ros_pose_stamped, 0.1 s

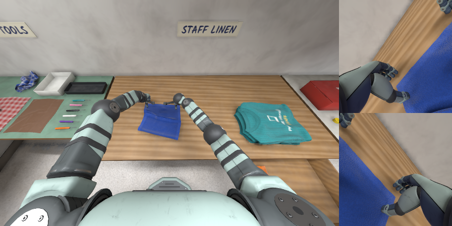R 677 -51 833, 0 0 -100, 100 -9 0, 53, tips 12 7 105, 18 72 105, 3 72 105, -11 72 102. L 698 164 831, 0 0 -100, -100 9 0, 52, tips 12 -7 105, 18 -72 105, 3 -72 105, -11 -72 102. Base. Head 0 55. Camera 128 0 1517, 57 0 -82, 0 -100 0
right_pose: {position: {x: 0.6775, y: -0.0505, z: 0.8325}, orientation: {x: -0.737, y: -0.676, z: 0.000, w: 0.001}}
right_gripper: {position: 0.0526}
right_thumb: {thumb_x: 0.0123, thumb_y: 0.0065, thumb_z: 0.1048}
right_index: {index_x: 0.0180, index_y: 0.0716, index_z: 0.1053}
right_middle: {middle_x: 0.0031, middle_y: 0.0719, middle_z: 0.1055}
right_ring: {ring_x: -0.0107, ring_y: 0.0720, ring_z: 0.1021}
left_pose: {position: {x: 0.6977, y: 0.1641, z: 0.8310}, orientation: {x: -0.674, y: 0.739, z: -0.002, w: 0.002}}
left_gripper: {position: 0.0522}
left_thumb: {thumb_x: 0.0124, thumb_y: -0.0071, thumb_z: 0.1045}
left_index: {index_x: 0.0176, index_y: -0.0718, index_z: 0.1053}
left_middle: {middle_x: 0.0030, middle_y: -0.0719, middle_z: 0.1051}
left_ring: {ring_x: -0.0106, ring_y: -0.0723, ring_z: 0.1020}
base: {forward: 0.0000, left: 0.0000, turn_left: 0.000}
head: {pan: 0.000, tilt: 0.960}

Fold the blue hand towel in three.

right_pose: {position: {x: 0.6790, y: -0.0517, z: 0.8199}, orientation: {x: -0.737, y: -0.676, z: 0.000, w: 0.001}}
right_gripper: {position: 0.0530}
right_thumb: {thumb_x: 0.0124, thumb_y: 0.0062, thumb_z: 0.1048}
right_index: {index_x: 0.0180, index_y: 0.0718, index_z: 0.1053}
right_middle: {middle_x: 0.0032, middle_y: 0.0721, middle_z: 0.1055}
right_ring: {ring_x: -0.0107, ring_y: 0.0722, ring_z: 0.1021}
left_pose: {position: {x: 0.6972, y: 0.1632, z: 0.8183}, orientation: {x: -0.674, y: 0.739, z: -0.002, w: 0.002}}
left_gripper: {position: 0.0526}
left_thumb: {thumb_x: 0.0126, thumb_y: -0.0067, thumb_z: 0.1045}
left_index: {index_x: 0.0175, index_y: -0.0720, index_z: 0.1053}
left_middle: {middle_x: 0.0031, middle_y: -0.0721, middle_z: 0.1052}
left_ring: {ring_x: -0.0106, ring_y: -0.0725, ring_z: 0.1020}
head: {pan: 0.000, tilt: 0.957}
